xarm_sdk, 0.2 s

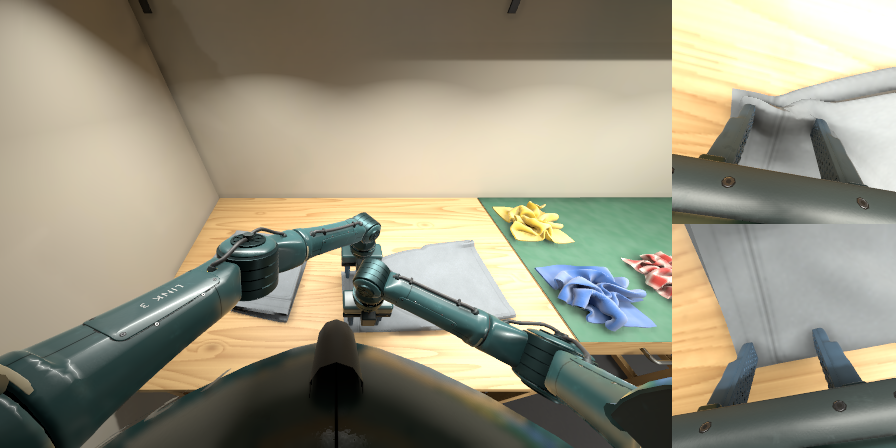R 354 -72 809, 1 -1 -100, 1 -100 1, 56. L 502 -69 798, 1 1 -100, 1 -100 -1, 56. Base. Head 0 45. Camera 110 0 1411, 71 0 -71, 0 -100 0
right.set_servo_cartesian([353.7, -71.6, 809.1, 179.7, -0.3, 0.5])
right.set_gripper_position(430)
left.set_servo_cartesian([502.0, -69.1, 798.3, -179.3, -0.4, 0.6])
left.set_gripper_position(435)
base.move(0.0, 0.0, 0.0)
head.move(0.1, 45.1)

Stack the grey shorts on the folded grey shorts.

right.set_servo_cartesian([353.7, -71.6, 806.1, 179.7, -0.3, 0.4])
left.set_servo_cartesian([501.8, -68.5, 795.8, -179.3, -0.4, 0.6])
left.set_gripper_position(436)
base.move(0.1, -0.1, 0.0)
head.move(0.1, 45.0)
